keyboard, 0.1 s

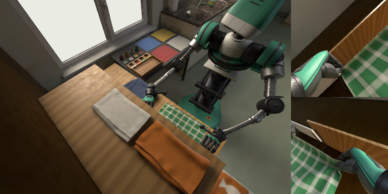R -19 725 378, -14 44 -89, -7 -90 -43, 0, tips 16 52 123, 22 63 126, 3 45 125, -13 47 121, -28 49 109. L 229 709 162, -73 5 -68, 18 98 -12, 0, tips 13 -49 122, 22 -52 126, 2 -51 127, -12 -47 122, -28 -49 109. Base. Camera 949, -5 81 58, 100 6 0

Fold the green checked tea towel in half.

R> d4 f2 w5 L> d4 f2 w5 i1
